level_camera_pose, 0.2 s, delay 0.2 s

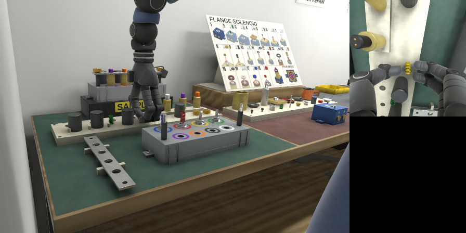R -89 236 750, 0 100 0, 57 0 -82, 24, tips 0 -24 159, 15 22 160, -15 22 160. Base. Camera 268, 1 28 96, 100 -4 0
R478559437500600500557500418024t500500500i500500500m500500500 B500500500

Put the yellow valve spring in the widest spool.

R478561437500600500557500418024m500500501
